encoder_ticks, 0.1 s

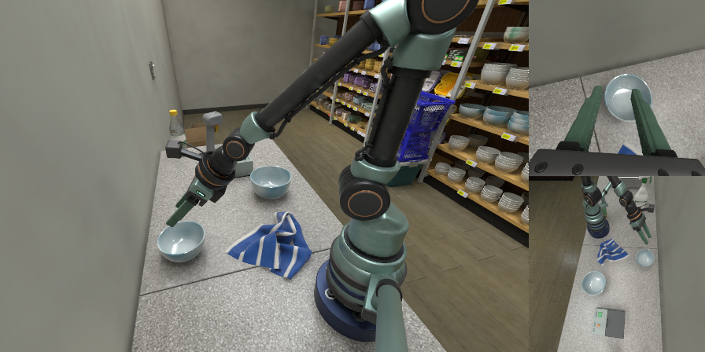R joints -16 -11 145 5 171, 386 111 184, 63 18 -76, 39 -92 10, 40. Camera 23 381 529, 41 -75 -52, -88 -48 0
1865,1926,3695,2109,3992,40

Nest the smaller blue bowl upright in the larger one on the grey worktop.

1855,2061,3715,1874,3999,40
